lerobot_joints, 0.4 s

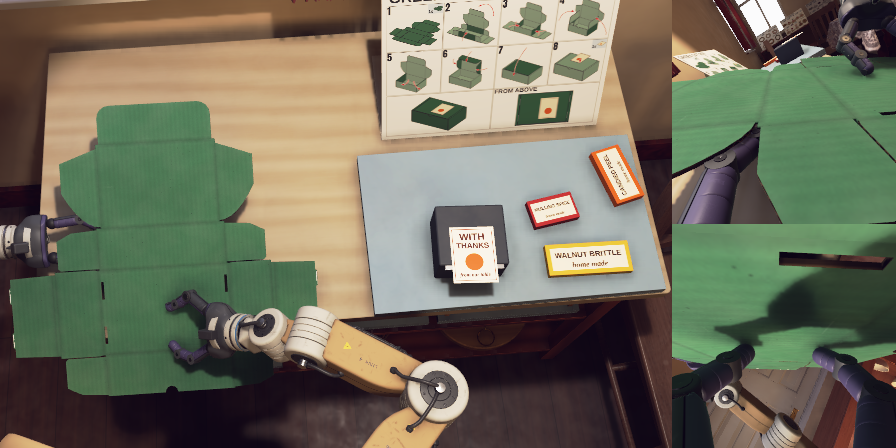R joints 86 47 -82 118 -39 -2 -38, 428 -58 21, 24 79 -57, -90 -4 -42, 50, tips 0 -34 146, 0 33 147. L joints 85 14 -80 25 -45 71 99, 579 63 62, 4 -100 -7, -89 0 -45, 0, tips 0 7 145, 0 -4 146. Torso joints 276. Base. Camera 65 -317 1389, 37 -2 -93, -3 -100 1
{"right_j1.pos": 86.0, "right_j2.pos": 47.3, "right_j3.pos": -81.5, "right_j4.pos": 118.1, "right_j5.pos": -38.6, "right_j6.pos": -1.6, "right_j7.pos": -38.5, "right_grip.pos": 40, "right_thumb_x.pos": 0.0, "right_thumb_y.pos": -33.6, "right_thumb_z.pos": 146.0, "right_index_x.pos": 0.0, "right_index_y.pos": 32.9, "right_index_z.pos": 146.8, "left_j1.pos": 84.9, "left_j2.pos": 14.0, "left_j3.pos": -80.2, "left_j4.pos": 25.0, "left_j5.pos": -44.7, "left_j6.pos": 71.2, "left_j7.pos": 99.5, "left_grip.pos": 0, "left_thumb_x.pos": 0.0, "left_thumb_y.pos": 6.6, "left_thumb_z.pos": 144.8, "left_index_x.pos": 0.0, "left_index_y.pos": -4.3, "left_index_z.pos": 145.6, "t1.pos": 275.7, "forward.pos": 0.0, "left.pos": 0.0, "turn_left.pos": 0.0}

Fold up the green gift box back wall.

{"right_j1.pos": 87.5, "right_j2.pos": 43.8, "right_j3.pos": -81.5, "right_j4.pos": 110.1, "right_j5.pos": -43.6, "right_j6.pos": 6.8, "right_j7.pos": -33.0, "right_grip.pos": 40, "right_thumb_x.pos": 0.0, "right_thumb_y.pos": -34.5, "right_thumb_z.pos": 146.4, "right_index_x.pos": 0.0, "right_index_y.pos": 32.7, "right_index_z.pos": 147.7, "left_j1.pos": 86.1, "left_j2.pos": 15.5, "left_j3.pos": -82.3, "left_j4.pos": 29.0, "left_j5.pos": -42.4, "left_j6.pos": 68.9, "left_j7.pos": 90.7, "left_grip.pos": 0, "left_thumb_x.pos": 0.0, "left_thumb_y.pos": -9.8, "left_thumb_z.pos": 137.4, "left_index_x.pos": 0.0, "left_index_y.pos": 19.3, "left_index_z.pos": 132.3, "t1.pos": 275.3, "forward.pos": 0.0, "left.pos": 0.1, "turn_left.pos": 0.0}
